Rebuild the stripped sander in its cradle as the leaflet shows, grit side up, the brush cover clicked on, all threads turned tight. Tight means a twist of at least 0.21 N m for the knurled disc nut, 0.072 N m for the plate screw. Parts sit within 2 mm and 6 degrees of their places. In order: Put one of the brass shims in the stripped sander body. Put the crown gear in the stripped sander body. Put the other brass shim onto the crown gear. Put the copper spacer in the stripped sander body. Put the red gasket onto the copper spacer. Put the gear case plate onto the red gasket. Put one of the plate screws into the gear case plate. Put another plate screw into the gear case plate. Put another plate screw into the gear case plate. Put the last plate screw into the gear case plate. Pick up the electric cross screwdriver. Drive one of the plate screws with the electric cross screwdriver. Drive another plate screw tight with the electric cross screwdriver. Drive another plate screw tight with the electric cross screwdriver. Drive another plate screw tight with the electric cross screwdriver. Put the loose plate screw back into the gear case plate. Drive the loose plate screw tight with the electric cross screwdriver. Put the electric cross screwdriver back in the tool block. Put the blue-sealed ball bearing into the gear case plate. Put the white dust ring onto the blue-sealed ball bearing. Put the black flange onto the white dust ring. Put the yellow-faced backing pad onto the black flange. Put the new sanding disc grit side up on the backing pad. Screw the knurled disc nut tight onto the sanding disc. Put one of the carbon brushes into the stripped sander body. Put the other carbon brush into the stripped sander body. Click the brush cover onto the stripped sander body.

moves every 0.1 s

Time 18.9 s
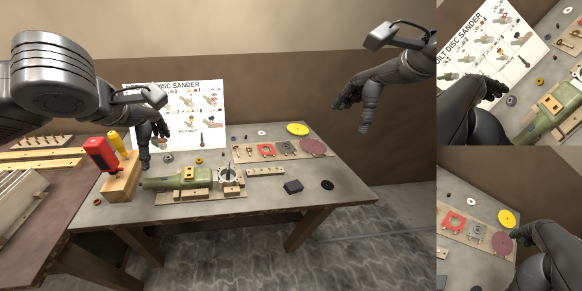C541 R581548331500600500511500599096t515488623i521606624m504606625r487607622l472604602e625537255 L462561318500600500489500401096t515512623i521394624m504394625r487393622l472396602e385540280 E507531

R500499499 L500499499
R499494498e498505505 L500495498e504503504
R499486497501500500500e494509511 L500487497501500500500e507508508
R499477497e489509516 L500478498e511508510
R500476498e487506516 L499476499e513506509
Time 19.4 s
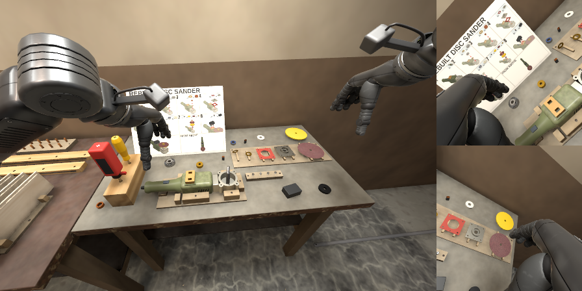C539 R581548333500600501511499599096t515488623i521606624m504606625r487607622l472604602e623545261 L462561321500600501489501401096t515512623i521394624m504394625r487393622l472396602e388547285 E507531

R500482500e485507515 L499482500e513507508
R500493501499500500500e486513516 L500492500499500500500e513512508
R500499502e489512512 L500498501e510512507
hold
hold
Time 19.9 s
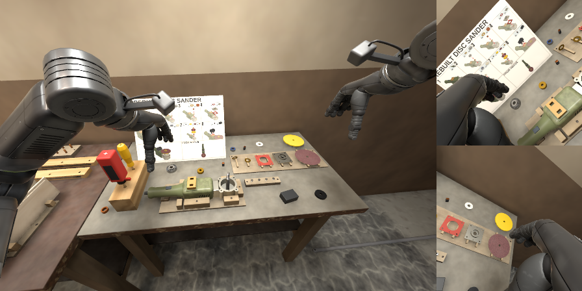C538 R582551337500600500511500599096t515488623i521606624m504606625r487607622l472604602e618555269 L462563324500600500489500401096t515512623i521394624m504394625r487393622l472396602e393556291 E507531

hold
hold
B501499502
B505493512
B511485527
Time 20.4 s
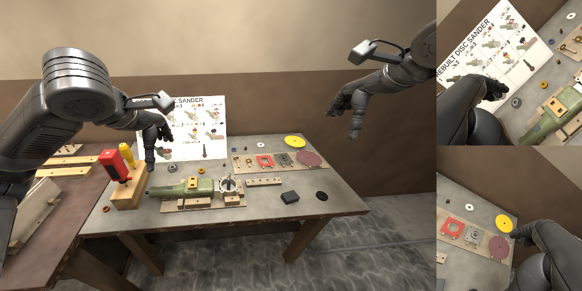C538 R582550337500600500511500599096t515488623i521606624m504606625r487607622l472604602e619554268 L463563324500600500489500401096t515512623i521394624m504394625r487393622l472396602e394556293 E507531

B519476543
B525469556
B530463566
B532460572
B534459574
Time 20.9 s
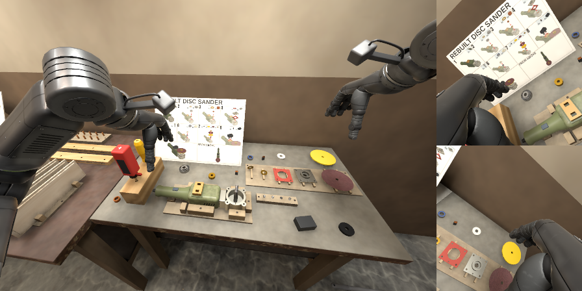C538 R581550337500600500511500599096t515488623i521606624m504606625r487607622l472604602e617554265 L462563324500600500489500401096t515512623i521394624m504394625r487393622l472396602e392556293 E507531

B534460574
B531462569
B526467560
B521473549
B515481533
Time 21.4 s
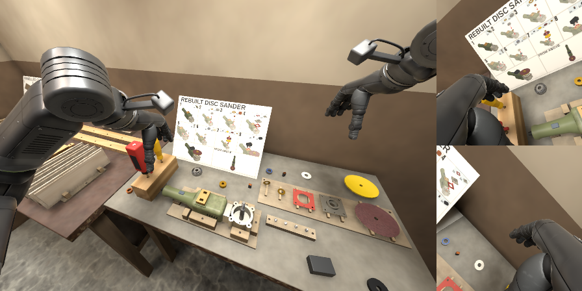C538 R581551336499600500511500599096t515488623i521606624m504606625r487607622l472604602e617554269 L462563324500600500489500401096t515512623i521394624m504394625r487393622l472396602e392556291 E507531

B507490517
hold
hold
hold
hold
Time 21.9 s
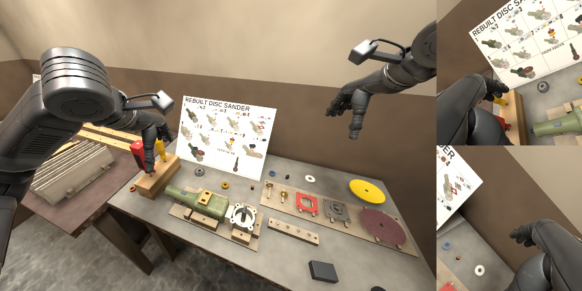C538 R582550336500600500511500599096t515488623i521606624m504606625r487607622l472604602e619554270 L462563324500600500489500401096t515512623i521394624m504394625r487393622l472396602e393556291 E507531

hold
hold
hold
hold
E496504
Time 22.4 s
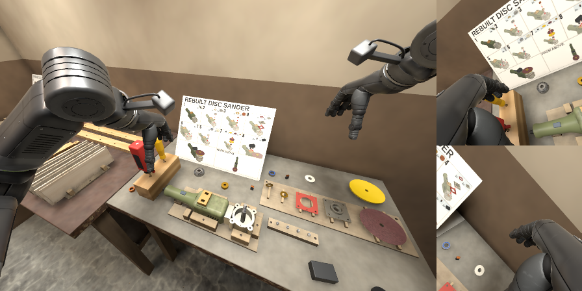C538 R581550337500600500511500599096t515488623i521606624m504606625r487607622l472604602e618554269 L462563324500600500489500401096t515512623i521394624m504394625r487393622l472396602e393556291 E507531

R500499499 E476522
E447550
E420574
E412582
L500499499 E427568
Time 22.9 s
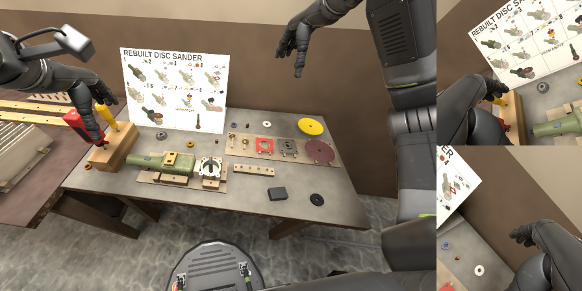C554 R544544359500600500481500598096t515488623i521606624m504606625r487607622l472604602e599548306 L434556312500600500519500402096t515512623i521394624m504394625r487393622l472396602e377550259 E489547

hold
hold
hold
hold
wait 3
Rm500499500
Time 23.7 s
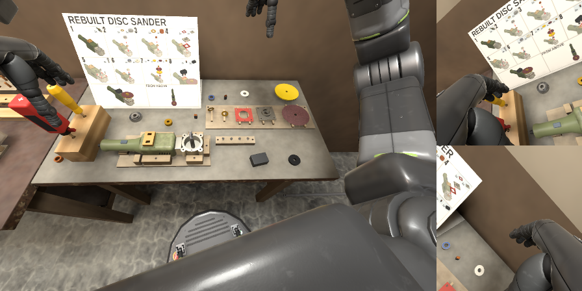C560 R529541365500600500470500596096t515488623i521606624m504606625r487607622l472604602e590546318 L425554306500600500529500404096t515512623i521394624m504394625r487393622l472396602e375548247 E483553

Ri498500500m500488501r500494501l500499500
Ri496500500m500457488r500467498l502482507
Ri495500500m501443464r502439474l505451500
Rm502458455r502446453l507438474
Ri498500500m502482467r504472453l505458452
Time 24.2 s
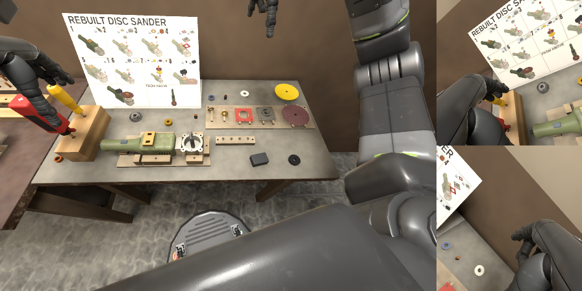C560 R529541365500600500470500596073t515488623i516604624m505548592r489546596l476552601e590546318 L425554306500600500529500404096t515512623i521394624m504394625r487393622l472396602e375548247 E483553

Rm501496486r502494474l503486463
Rm500498493r500499492l500500484
Rr500500495l501501494
R498499499500501500500t500505501i500495501m500500497 L498493499500502500500e499494497
R495500498500503500500t500510502i500490502 L495480499500505500500e496482491
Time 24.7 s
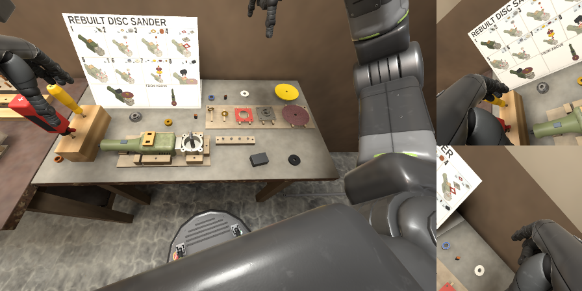C560 R529542365500600500471500596066t515491624i515602625m506544575r490540567l479539560e590546318 L425553306500600500528500404096t515512623i521394624m504394625r487393622l472396602e374547247 E483553

R489507496500505499500t500512501i500488501r500500499e498494501 L490469499500509500500e494473484
R484521495500508498500t500511499i500487495e502494499 L486465498500513500500e492472478
R481534494500509498500t500510494i500489491e502499499 L486472499501513500500e494479480
R480541495499510498500t499511488i500489484e497508502 L491484499501508500500e497489487
R480543495499511498500t501511484i501489487
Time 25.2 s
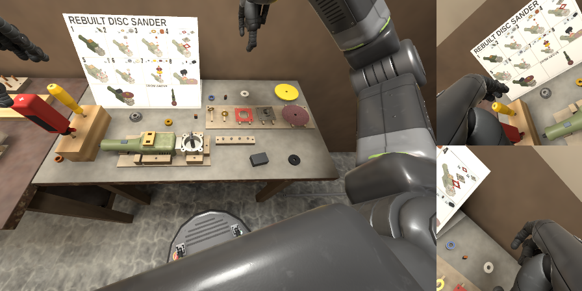C560 R521555363503600499484501599036t515511616i516580612m506544574r490540567l479539560e589545319 L420542306500600500512500401096t515512623i521394624m504394625r487393622l472396602e372537240 E483553

R480543496499512498500t501510488i501491492
R480542495500513497500t500505493i500497497e486508506
R481542494499514496500t500503498i500498500e485499506
R481541494499516496500t500502499e481492507
R480542495498519495500t500503499i500497499m500500499r500500499e474492509
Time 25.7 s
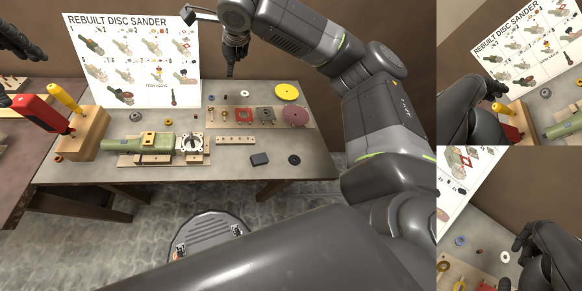C560 R512575361508600496508503600024t516519606i516573608m506544574r490540566l479539560e582547321 L420542306500600500512500401096t515512623i521394624m504394625r487393622l472396602e372536239 E483553

R480542496498521495500t500501500i500499500m500499500e466491510
R480542496497523494500t500501500i500498500e460492510
R481540496497524494500t501504499i501495499m500500498r500501498l500500498e457493508
R482539496496525493500t501501500i500501500m500501500r500501500l500500501e454494506
R483535496496525493500r500500501l500500501e451495504
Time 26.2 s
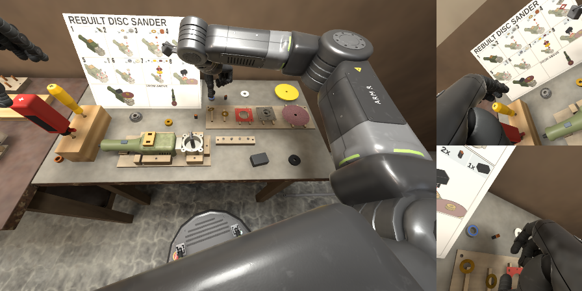C560 R503596359515598486546506589020t517522606i517571607m506544573r490540565l479539559e564544326 L420542306500600500512500401096t515512623i521394624m504394625r487393622l472396602e372537239 E483553

R486531497495525493500m500500501e452496502
R489527498495522495500e458498500
R494526499496516497500e470500499
R498521500498509499500e482501499 L502498499
R501512500e493500499
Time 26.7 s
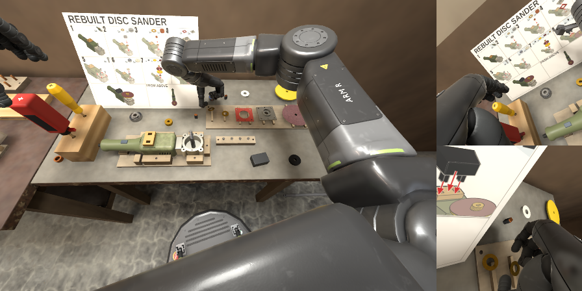C560 R499608358516596476569507572022t517521606i517573607m506544574r490540566l479539560e547543326 L420542306500600500512500401096t515512623i521394624m504394625r487393622l472396602e372536239 E483553

hold
R501499499
hold
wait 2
L502498499
R502498499 L503497499
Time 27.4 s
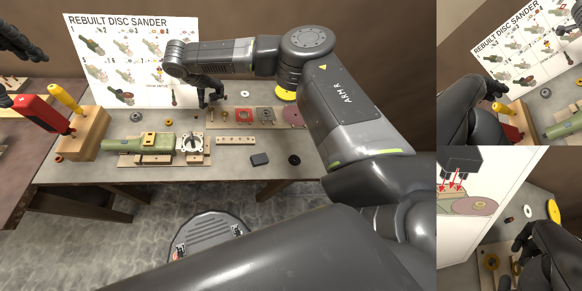C560 R499609358516596476569507572022t517521606i517573607m506544574r490540566l479539560e547543326 L420542306500600500512500401096t515512623i521394624m504394625r487393622l472396602e372537239 E483553

hold
L502498499
hold
hold
R500512501e494500500
R500525503e489505500
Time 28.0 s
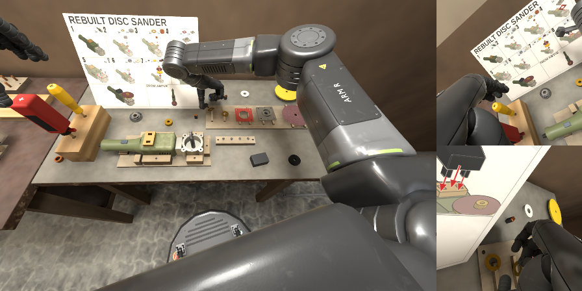C560 R499611358516596476569507572022t517521606i517573607m506544574r490540566l479539560e547543326 L420541305500600500512500401096t515512623i521394624m504394625r487393622l472396602e372536239 E483553

R500528502
R500520501
R501510499
R501504499
hold
hold
